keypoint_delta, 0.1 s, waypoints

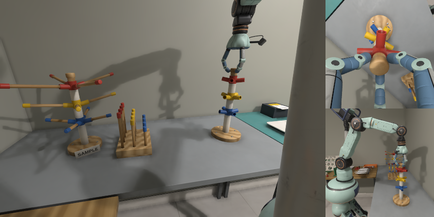R 335 56 704, 0 100 0, -84 0 -54, 33, tips 0 -25 146, 19 11 145, -22 13 146. Base. Camera 401, -1 33 95, 100 2 0

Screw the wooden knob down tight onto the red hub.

R501500500480499514519499488t500500500i500500500m500499500 B500500500
